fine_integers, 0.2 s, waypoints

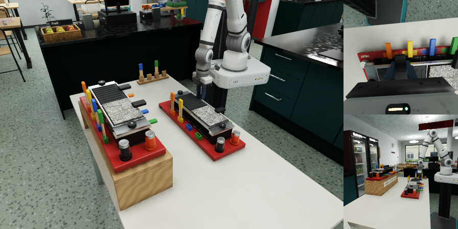R 246 -290 124, 0 0 -100, 97 25 0, 28. Base. Camera 1233 -729 719, -80 22 -56, 27 96 0
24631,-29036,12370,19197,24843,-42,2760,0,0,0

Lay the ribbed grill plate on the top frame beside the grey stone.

24647,-29092,12362,19176,24831,-63,3860,20,-4,0
